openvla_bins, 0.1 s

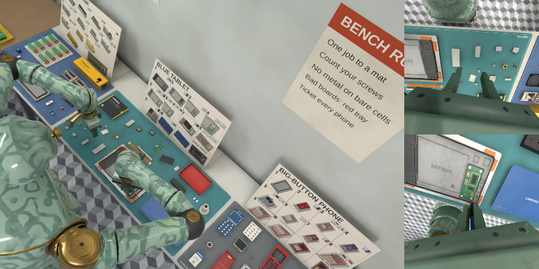R -279 208 1262, -15 53 84, 97 26 1, 11. L -456 -19 1360, -15 53 83, -59 -73 35, 43. Base. Camera 1282, 15 -53 -84

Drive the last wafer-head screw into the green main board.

128 128 129 134 105 92 0 128 128 128 128 128 128 100 128 128 128
